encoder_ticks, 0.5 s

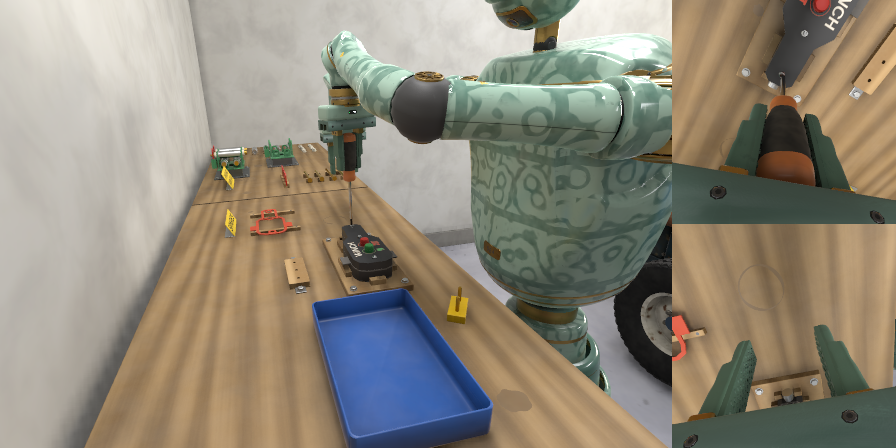R joints 123 71 -105 125 136 -111 -2, 400 -314 148, 0 0 -100, -100 -2 0, 50. L joints 103 -13 -73 72 140 -137 -116, 430 -128 201, 0 1 -100, 96 28 0, 29. Torso joints 274. Base. Camera 611 670 375, -17 -92 -35, -98 20 -5
3448,2857,855,3472,3598,781,2030,50,3225,1897,1220,2872,3637,490,728,29,274,0,0,2048

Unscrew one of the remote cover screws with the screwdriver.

3448,2857,854,3471,3597,782,2029,50,3215,1899,1219,2878,3626,493,725,0,274,0,0,2048
